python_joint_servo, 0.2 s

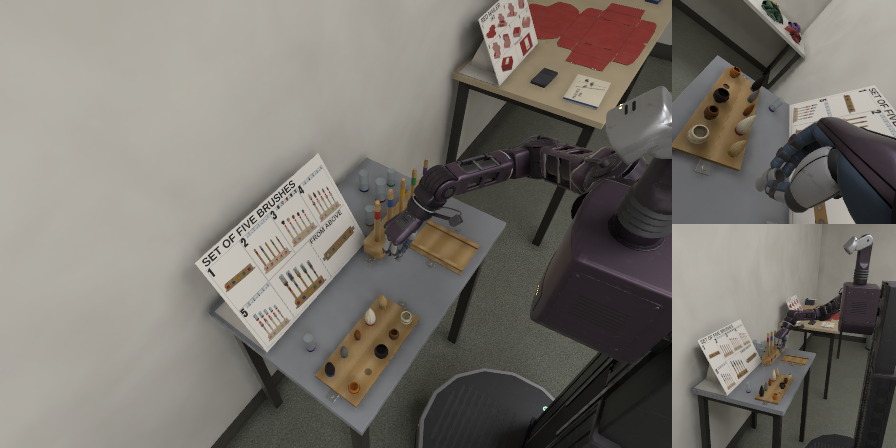R joints 37 47 -55 117 59 -58 -9, 428 -71 152, 7 2 -100, 44 90 4, 11, tips 13 27 104, 20 50 105, 4 52 105, -9 36 47, -18 35 43. Torso joints 727. Base. Camera 158 522 1058, 38 -50 -77, -84 -54 -7
arm.servo_j([0.653, 0.813, -0.958, 2.040, 1.036, -1.020, -0.152])
arm.gripper.move(0.011)
arm.move_thumb(0.013, 0.027, 0.104)
arm.move_index(0.020, 0.050, 0.105)
arm.move_middle(0.004, 0.052, 0.105)
arm.move_ring(-0.009, 0.036, 0.047)
arm.move_little(-0.018, 0.035, 0.043)
torso.move(0.727)
base.move(0.000, 0.000, 0.000)

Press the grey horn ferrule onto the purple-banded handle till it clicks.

arm.servo_j([0.649, 0.950, -0.892, 2.020, 1.158, -0.973, -0.209])
arm.gripper.move(0.000)
arm.move_thumb(0.013, 0.039, 0.100)
arm.move_index(0.019, 0.044, 0.103)
arm.move_middle(0.005, 0.043, 0.102)
arm.move_little(-0.018, 0.034, 0.043)
